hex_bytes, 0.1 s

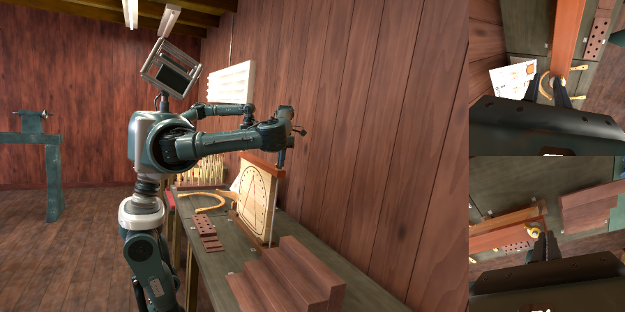R 213 218 1037, 3 100 0, 32 -2 -95, 5. L 99 215 1435, 7 100 1, -97 7 -22, 27. Base. Camera 653, 2 19 98, 100 -8 0

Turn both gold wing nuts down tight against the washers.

8387C97B78097FA78CB017E68787C37EA804815BF38037FE7FD
